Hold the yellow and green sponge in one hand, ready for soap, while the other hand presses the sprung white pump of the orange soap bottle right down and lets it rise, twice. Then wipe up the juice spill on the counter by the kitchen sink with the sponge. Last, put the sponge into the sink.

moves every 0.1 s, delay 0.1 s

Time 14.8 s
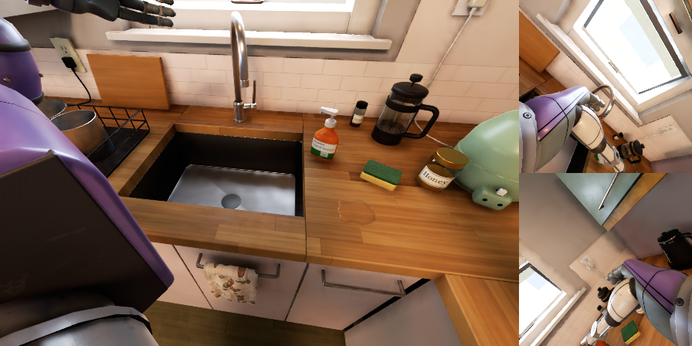C544 R582514297462521590592496540096t515488623i521606624m504606625r487607622e605564204 L460506361597519516521475406096t515512623i521394624m504394625r487393622e405561305

hold
Rt507504501i500503499m500501500
Rt537527501i501509496m500509499r500504499
Rt558557487i503525486m500522495r499513495
Rt551582467i505530479m500539482r497528485
Rt511588453i505530475m500535479r496531480
Rt486562464i503516485m501522484r496522484
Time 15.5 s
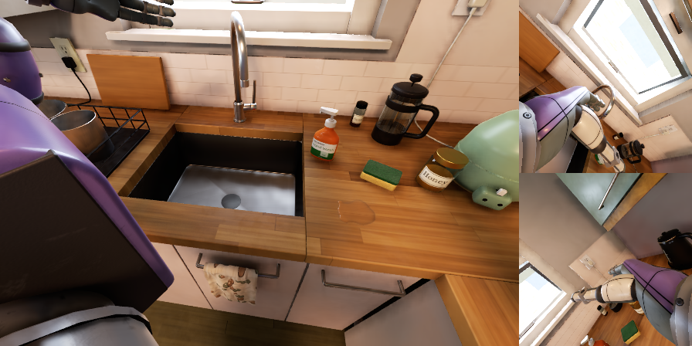C544 R582514297462521590592496540055t580570594i525635606m504644611r485633609e605564204 L460506361597519516521475406096t515512623i521394624m504394625r487393622e405561305

Ri501508491m501509491r498511489
Rt487510495r499504495
Rt492505498i500502497m500502498 Lr500501500
R503503502499499498500t495503499 L506507501499501500500t500494501i500506501m500506500r500506500
R508508506497497494500 L514518503498502500500i500507501m500501500
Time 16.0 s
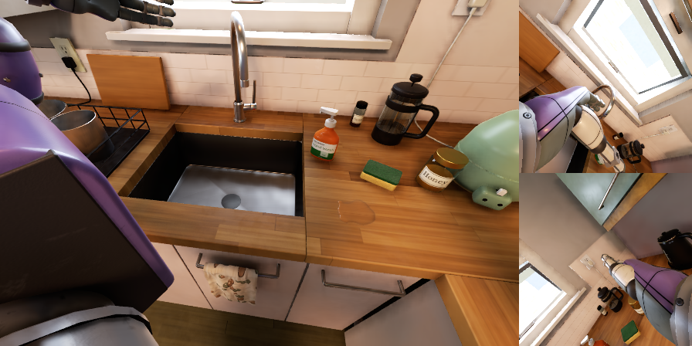C544 R582514297462521590592496540030t558602575i526640601m505653602r483644598e605564204 L460506361597519516521475406096t515512623i521395624m504394625r487394622e405562305

R513513510495496490500t498501499 L524529505497504500500t500485503i500509502m500507500r500506500
R516516513494495487500t501500499 L531536505496505500500t500497500i500502500m500503500r500502500
R517518514494494486500t500500499 L535538505496506500500t500498500i500502500m500505500r500504500
R519519515493494485500 L540539505496507500500t500499500m500501500
R519519515493494485500 L544537505496507501500t500478501i500512501m500507500
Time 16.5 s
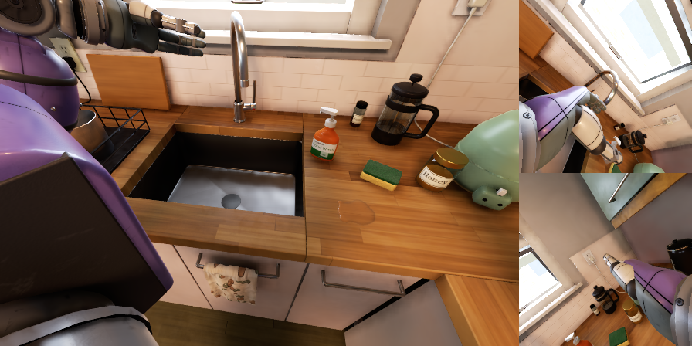C544 R589523303460538584585481549029t556604574i526640601m505654602r483644598e606562199 L475523363598520506513469406085t515502625i521403626m504401625r488402622e408571302

R518519515493494485500 L546533504497507502500t500500499i500501500m500503500
R518520515493493484500 L549530501498507504500t500491500i500505500m500504500
R518519515493493484500 L550525500499507504500t500512499i500494499m500499500
R518519515493494484500 L551522498500508505500t500508499
R517519515493494485500 L553520497501509505500
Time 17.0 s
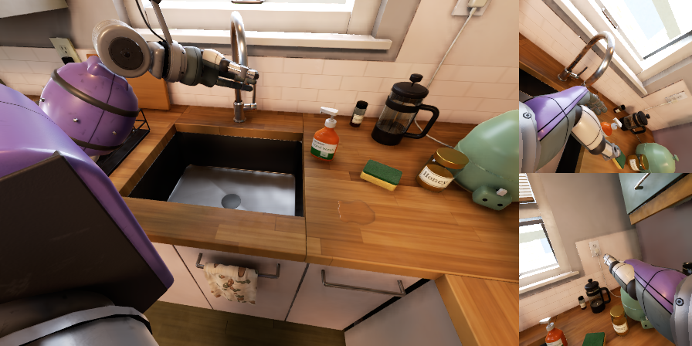C544 R599534311464559572570466562029t556604574i526641601m505654602r483644598e608558200 L501540364596525492501465406075t515496625i521407626m504405625r488403622e411567307

R517519515493494485500 L553517496502508506500
R517519515493494484500 L554515495503508506500e526489528
R517520515493494484500 L555513494504509507500e540500528
R517519515493493484500 L556512493505509508500
R518519515493493484500 L556511491507510509500
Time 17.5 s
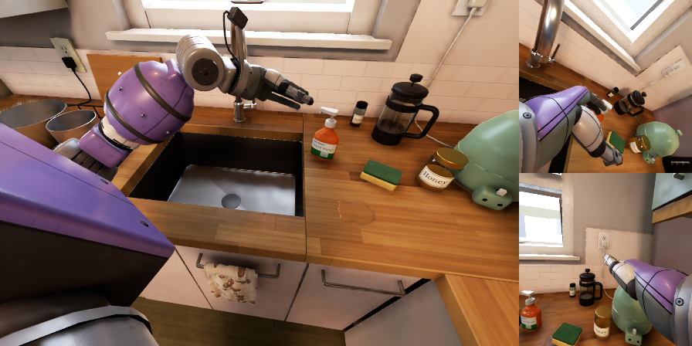C544 R608545318476576560551457575029t556604574i526641601m505654602r483644598e609555206 L529549360590537478489469406083t515502624i521404625m504404625r488403622e427564322

R517520515493494485500 L555510490508510510500
R517521516493494484500 L555509489510511511500
R517520516493494484500 L553510490511511511500
R517520515493494485500 L549512491512511511500
R516519514494494486500 L542513493513510511500
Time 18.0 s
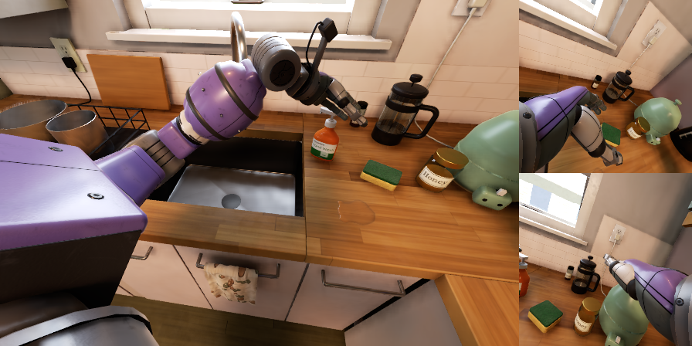C544 R618556326493588547529456585029t556604574i526641601m505654602r483644598e608552214 L557556355576557469475481405083t515502624i521404625m504404625r488403622e455564329

R513516512495495488500e499494512 L536514496514509511500
R509513510496496490500e504481506 L533515498514509511500
R507507506498498493500e507474500 L528518501514509510500
R505504502499499496500e505481498 L524520504514509510500
R502502500e502491499 L520523507515508510500
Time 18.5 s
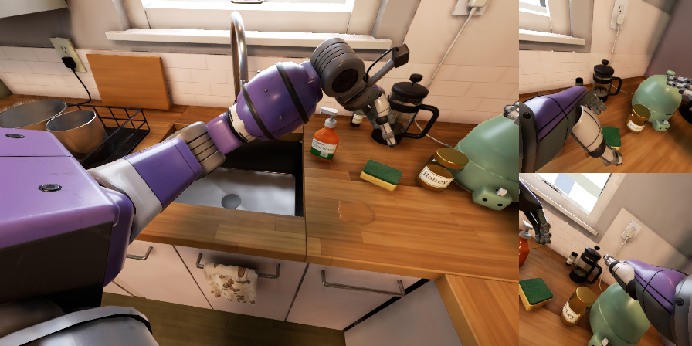C544 R624563331506591541515459590029t556604574i526641601m505654602r483644598e610544217 L574565354557578474460498408083t515502624i521404625m504404625r488403622e471560330

L518524510515508510500
R500500500500500500500 L515525512515507509500
L513524512514507508500
L511522511512506508500
L508517509509504506500
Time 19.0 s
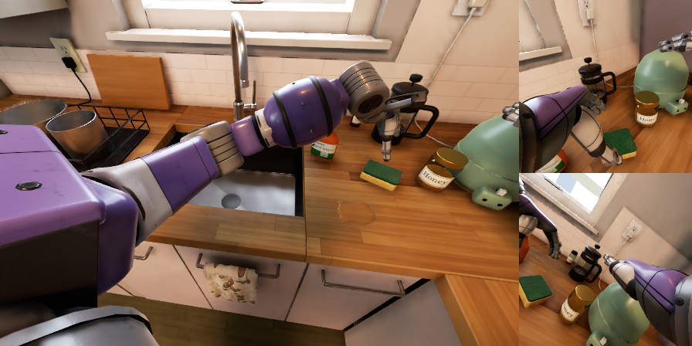C544 R625563331506591540514459590029t556604574i526641601m505654602r483644598e610543217 L582579360539591489447513416083t515502624i521404625m504404625r488403622e480559329

L505511506507503504500
L502506503
L500503501
L500502500501500500500
hold
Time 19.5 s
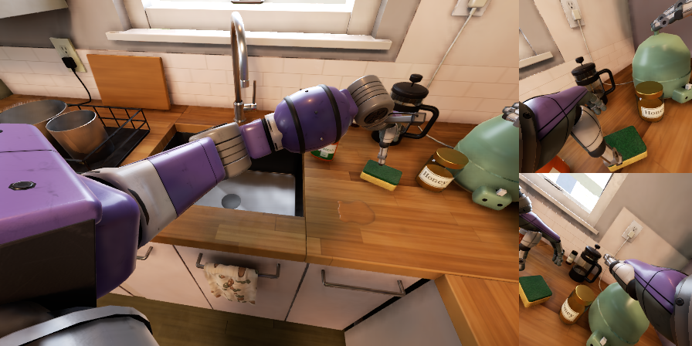C544 R625563331506591540514459590029t556604574i526641600m505654602r483644598e610543217 L584583362534594496443517419083t515502624i521404625m504404625r488403622e481559328

L500500500500500500500
hold
L501506499
L503517499
L506526498
